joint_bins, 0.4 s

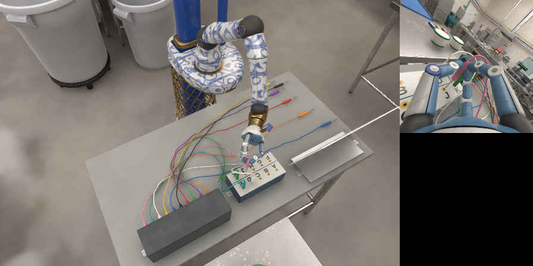R joints -11 47 -15 106 -128 63 -111, 690 -185 1052, 71 -71 -1, -70 -70 11, 6, tips 0 -15 146, 7 6 144, -6 6 143. Torso joints 555. Base. Camera 1080 -560 2007, -51 24 -83, 47 88 -4

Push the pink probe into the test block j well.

128 132 128 127 128 129 130 14 128 128 128 128 128 128 128 128 128 128 128 128 128
